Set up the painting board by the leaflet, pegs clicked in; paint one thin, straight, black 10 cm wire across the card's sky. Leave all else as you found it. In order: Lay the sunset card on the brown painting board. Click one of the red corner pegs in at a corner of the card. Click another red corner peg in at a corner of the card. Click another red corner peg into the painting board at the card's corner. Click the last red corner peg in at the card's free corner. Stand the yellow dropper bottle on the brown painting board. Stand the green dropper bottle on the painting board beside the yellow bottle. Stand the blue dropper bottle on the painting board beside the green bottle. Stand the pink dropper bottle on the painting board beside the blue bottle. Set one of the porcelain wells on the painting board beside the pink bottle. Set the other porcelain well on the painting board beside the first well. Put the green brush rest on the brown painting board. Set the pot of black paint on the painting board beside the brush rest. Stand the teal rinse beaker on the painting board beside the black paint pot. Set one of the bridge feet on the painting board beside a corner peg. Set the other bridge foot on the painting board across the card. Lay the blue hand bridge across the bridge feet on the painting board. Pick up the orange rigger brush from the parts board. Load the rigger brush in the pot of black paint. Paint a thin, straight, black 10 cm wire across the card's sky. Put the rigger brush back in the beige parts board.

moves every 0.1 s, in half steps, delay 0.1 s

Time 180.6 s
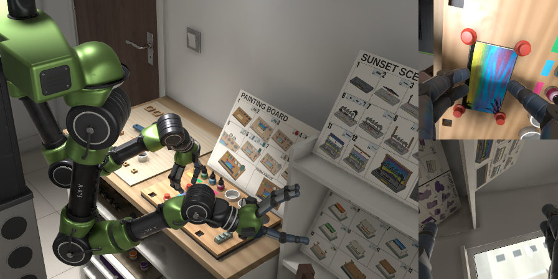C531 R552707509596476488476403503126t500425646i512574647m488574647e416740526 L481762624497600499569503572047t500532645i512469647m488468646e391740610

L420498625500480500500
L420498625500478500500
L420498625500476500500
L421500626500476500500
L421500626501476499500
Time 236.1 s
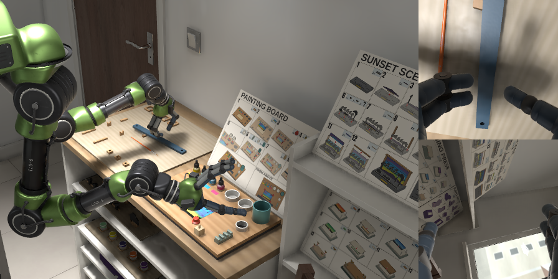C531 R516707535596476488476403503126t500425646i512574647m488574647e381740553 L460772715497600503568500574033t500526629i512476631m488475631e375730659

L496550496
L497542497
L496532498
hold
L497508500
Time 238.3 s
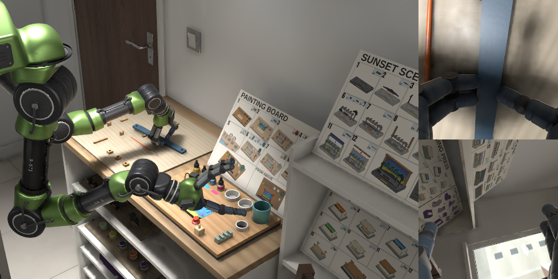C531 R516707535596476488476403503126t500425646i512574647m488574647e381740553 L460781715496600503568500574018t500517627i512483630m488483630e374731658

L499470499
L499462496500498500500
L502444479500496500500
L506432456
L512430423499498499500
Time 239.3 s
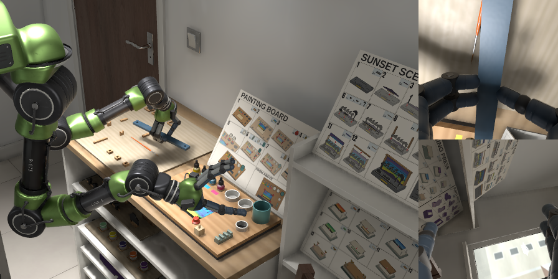C531 R516707535596476488476403503126t500425646i512574647m488574647e381740553 L464765689498600503568499574018t500518627i512483630m488483630e374733649

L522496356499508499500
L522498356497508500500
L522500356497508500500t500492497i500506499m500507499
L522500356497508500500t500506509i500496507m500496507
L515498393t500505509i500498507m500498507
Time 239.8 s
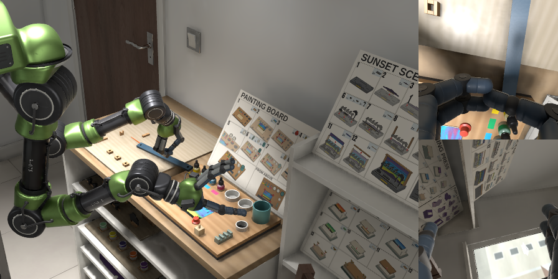C531 R516707535596476488476403503126t500425646i512574647m488574647e381740553 L469764660499600502572500570000t500504623i512495626m488496626e375734639

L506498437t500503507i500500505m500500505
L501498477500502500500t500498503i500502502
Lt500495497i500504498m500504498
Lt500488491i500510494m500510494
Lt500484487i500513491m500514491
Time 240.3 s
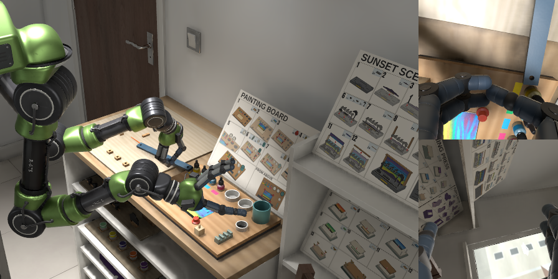C531 R516707535596476488476403503126t500425646i512574647m488574647e381740553 L470764652499600502573500569000t500504627i512497629m488497630e375733637

Lt500489492i500510495m500510494
L495498513500498497500t500494495i500505497m500505496
L492498535500498494500t500508501i500492501m500492501
L488500569502496490500t500519503i500484502m500484502
L483500598503494486500t500523503i500479502m500479502
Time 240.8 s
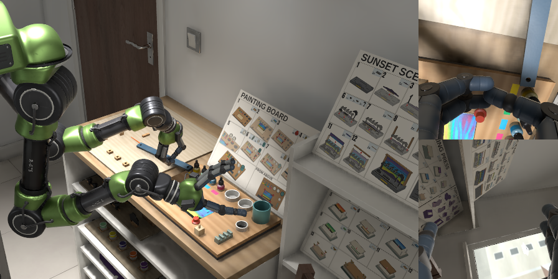C531 R516707535596476488476403503126t500425646i512574647m488574647e381740553 L470764656501600502572498569000t500509626i512493629m488493629e374734638

L479504618505492482500t500518503i500482502m500482502
L479508624505492479500
L481518608503494480500m500495500
L486524582505496485500t500500501i500499500
L490526548
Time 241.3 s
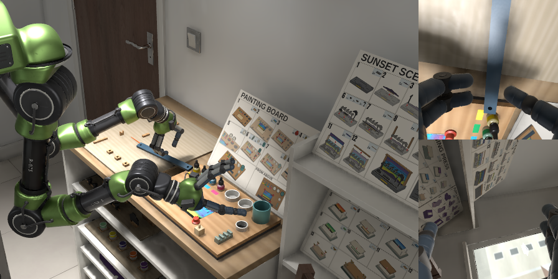C531 R516707535596476488476403503126t500425646i512574647m488574647e381740553 L467767678513599505568488572034t500526629i512475631m488475631e367737644

L495516524503500494500t500499500
L497508508
hold
hold
hold
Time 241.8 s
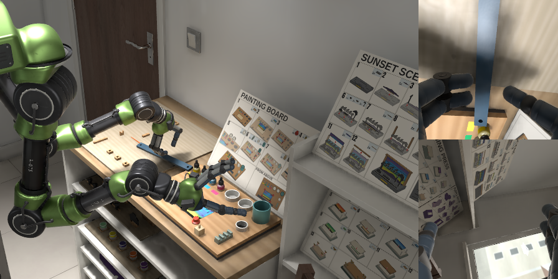C531 R516707535596476488476403503126t500425646i512574647m488574647e381740553 L466769681515599506568485572033t500525630i512475631m488475631e365737644

L496516498
L496532498501498499500
L496548498
L496550498
L497544500
L497532500
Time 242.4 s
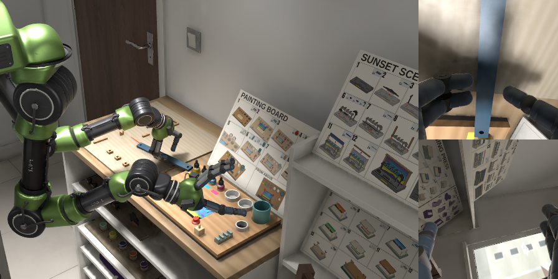C531 R516707535596476488476403503126t500425646i512574647m488574647e381740553 L466776681515599507567485573033t500525630i512475631m488475631e363738643

hold
hold
hold
Lt500496500i500505500m500504500
Lt500495500m500505500
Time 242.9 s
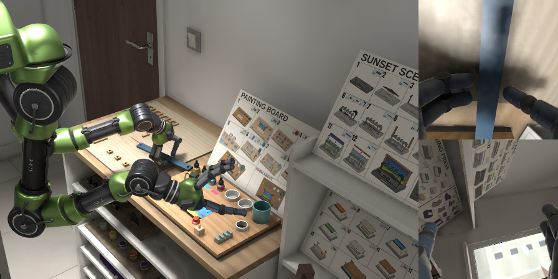C531 R516707535596476488476403503126t500425646i512574647m488574647e381740553 L466779681515599507567485572033t500525630i512475631m488475631e363738643

Lt500495500i500505500m500505500
Lt500495500i500505500m500505500
Lt500495500i500505500m500505500
Lt500500499i500501500m500505500
Lt500496497i500503498m500502498
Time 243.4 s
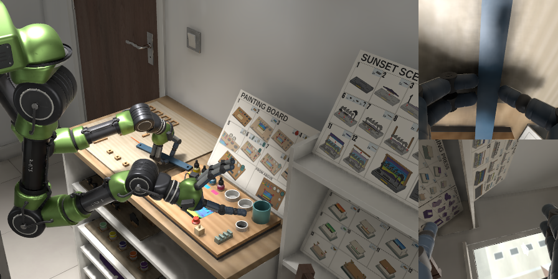C531 R516707535596476488476403503126t500425646i512574647m488574647e381740553 L466779681515599507567485572021t500519630i512481631m488482631e363738643

Lt500489493i500508495m500507496
Lt500482489i500513493m500512493
Lt500482489i500514493m500513493
Lm500514493
Li500515493
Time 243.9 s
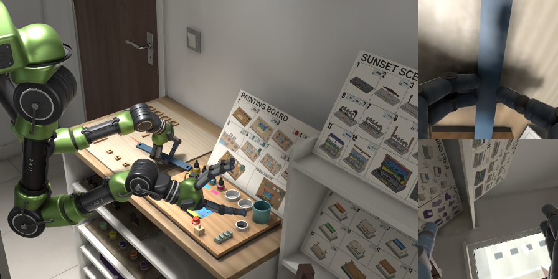C531 R516707535596476488476403503126t500425646i512574647m488574647e381740553 L466779681515599507567485572017t500516627i512482630m488482630e363738643

Lt500485491i500515492
Lt500486492
Lt500489495i500516492m500515492
Lt500492498i500517490m500516490
hold
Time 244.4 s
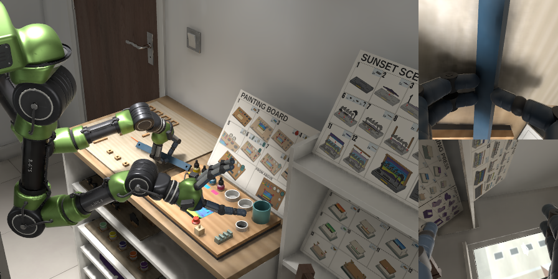C531 R516707535596476488476403503126t500425646i512574647m488574647e381740553 L466778681515599507567485572013t500511623i512481631m488482631e363738643

Lt500496499i500509495m500509495
Lt500500499i500501500m500501500
Lt500501499i500499500m500498500
Lt500502500i500497500m500497500
Lt500504501i500496500m500496500
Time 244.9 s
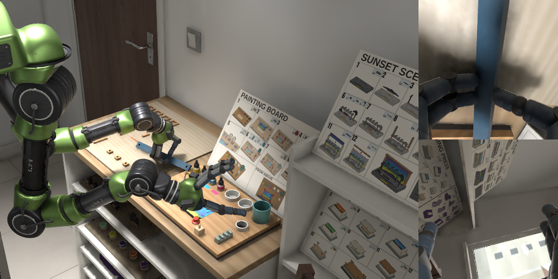C531 R516707535596476488476403503126t500425646i512574647m488574647e381740553 L466778681515599507567485572015t500512622i512481631m488481631e363738643

Lt500510503i500491500m500491500
Lt500514506i500491500m500492500
Lt500513505i500494499m500495499
Lt500507504i500499500m500499500
Li500501500m500501500
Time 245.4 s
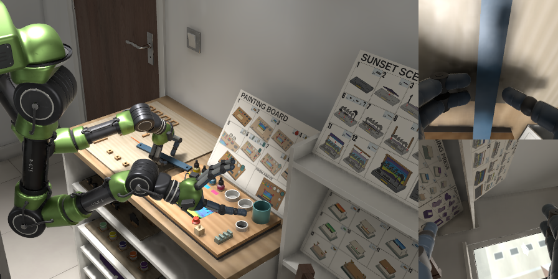C531 R516707535596476488476403503126t500425646i512574647m488574647e381740553 L466779681515599507567485572038t500527628i512471631m488472631e363738643

Lt500500501m500501500
Li500501500
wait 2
L497502497t500498499i500501499m500502499
L497506497t500496499i500503499m500503499
Lt500495500i500505500m500505500
Lm500505500
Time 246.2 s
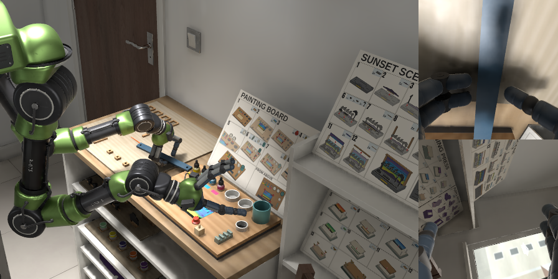C531 R516707535596476488476403503126t500425646i512574647m488574647e381740553 L466780681515599507567485572033t500525629i512475630m488475630e362738643

Lt500496501i500504501m500505501
Lt500496500i500505500m500505500
Lt500495500i500505500m500505500
Lt500495500i500505500m500505500
Lt500501500i500505500m500501500
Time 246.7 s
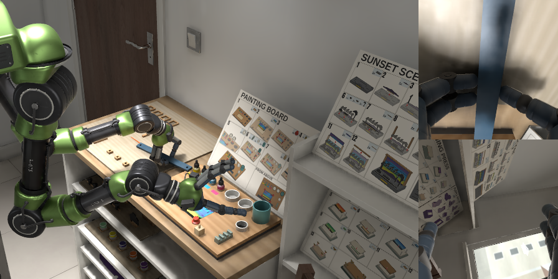C531 R516707535596476488476403503126t500425646i512574647m488574647e381740553 L466780681515599507567485572021t500520630i512481631m488481631e362738643

Lt500498499i500502499m500502499
Lt500494496i500504497m500505497
Lt500489494i500505496m500507496
Li500506497
Lm500507497
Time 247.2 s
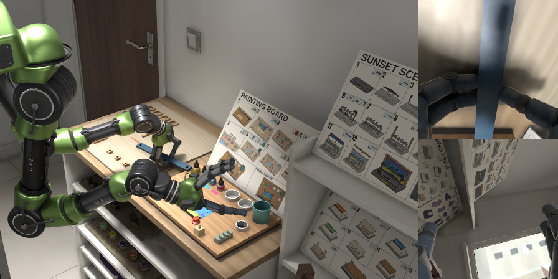C531 R516707535596476488476403503126t500425646i512574647m488574647e381740553 L466780681515599507567485572019t500518628i512482630m488482630e362738643

hold
hold
L497488500
L497476500
L497458497500498500500
L498444489499496501500
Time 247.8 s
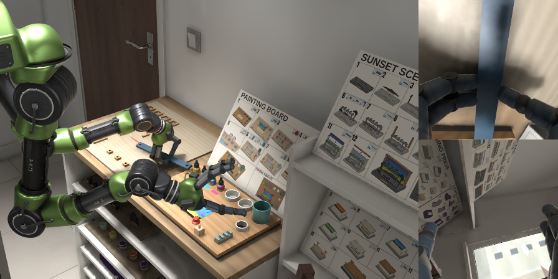C531 R516707535596476488476403503126t500425646i512574647m488574647e381740553 L466778681515599507567485573019t500518628i512482630m488482630e363738643

L496430463498496504500
L492424433496500507500
L490430402496504507500
L490444381494506508500
L492462365494508508500
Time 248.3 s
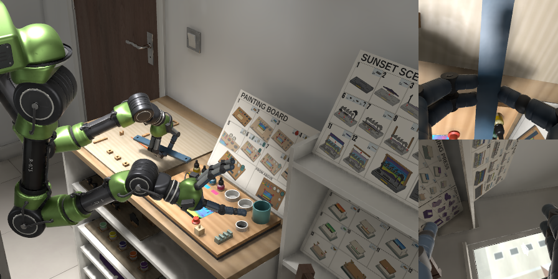C531 R516707535596476488476403503126t500425646i512574647m488574647e381740553 L465764668512599504568488573019t500518628i512482630m488482630e365738640

L495476360495510510500
L500486357495512510500
L506494357495512510500
L512498357494512508500
L517500358494512508500
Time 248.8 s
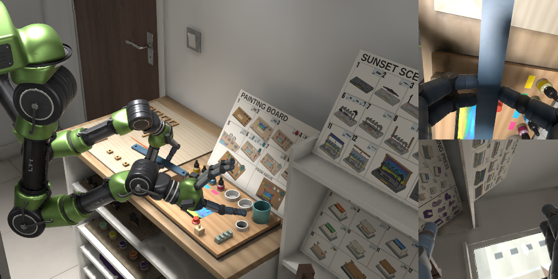C531 R516707535596476488476403503126t500425646i512574647m488574647e381740553 L465762640506600501573495568019t500518628i512482630m488482630e368737633

L524498359494512508500
L531498361494510508500
L538500363494508508500
L545504367496508507500
L549514377497506508500
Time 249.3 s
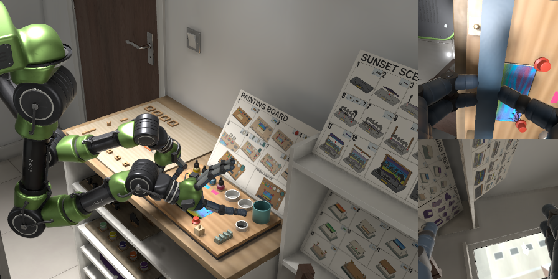C531 R516707535596476488476403503126t500425646i512574647m488574647e381740553 L472762612500600498578501563019t500518628i512482630m488482630e378731624

L549526394496502507500
L536536425497500506500
L523540457497498503500
L508532482t500492497i500507497
hold
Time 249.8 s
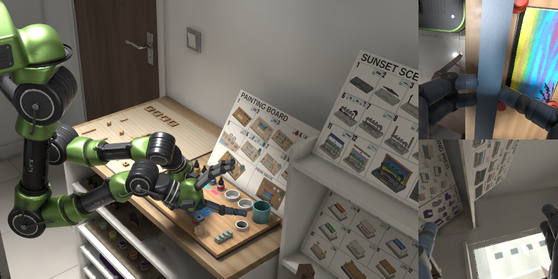C531 R516707535596476488476403503126t500425646i512574647m488574647e381740553 L479769597496600496578506562019t500518628i512482630m488482630e387724617

hold
L497500500
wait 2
L497500500501500499500
L496504498504500499500
L496506498
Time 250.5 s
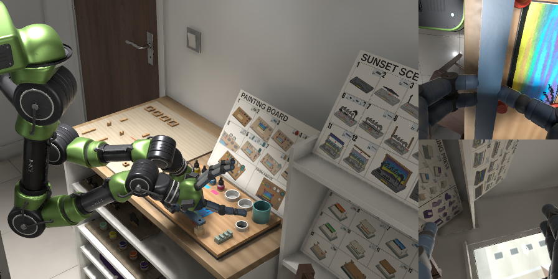C531 R516707535596476488476403503126t500425646i512574647m488574647e381740553 L479770597496600496578505562019t500518629i512482630m488482630e386725617

L497506497504500499500
L499504499
L499504499
L497506500
L497508500
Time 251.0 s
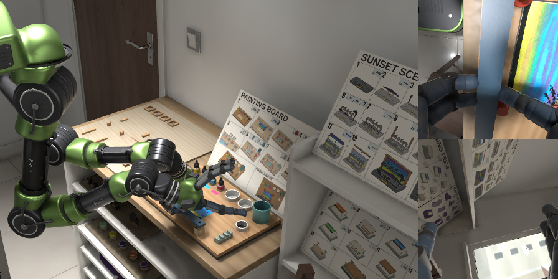C531 R516707535596476488476403503126t500425646i512574647m488574647e381740553 L479771597497600498578503563019t500518629i512482630m488482630e386724616

L496512501
L497512500
L497512500
L497510500
L497506500
